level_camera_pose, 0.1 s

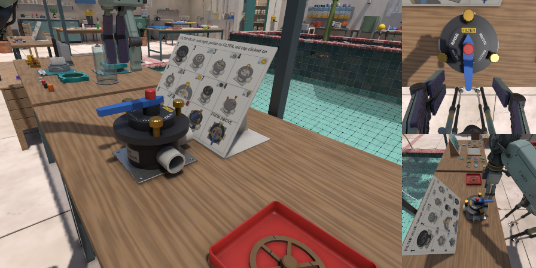R -146 85 487, 0 100 0, 62 0 -79, 80. Camera 331, 1 45 89, 100 -3 0
R463521372500600500562500421080

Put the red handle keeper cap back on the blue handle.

done
